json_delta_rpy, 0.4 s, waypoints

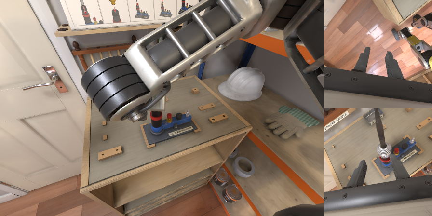R 396 -39 230, 68 -21 -71, -30 -95 -1, 53. L 311 309 239, 0 0 -100, -71 -70 0, 35. Base. Head -13 44. Camera 120 -19 469, 70 -16 -69, -23 -97 0

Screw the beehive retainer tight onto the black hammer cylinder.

{"right": {"position": {"x": -36.7, "y": 62.1, "z": 58.3}, "rotation": {"roll": 0.0, "pitch": 0.0, "yaw": -0.1}}, "left": {"position": {"x": -0.3, "y": 0.5, "z": -0.2}}}
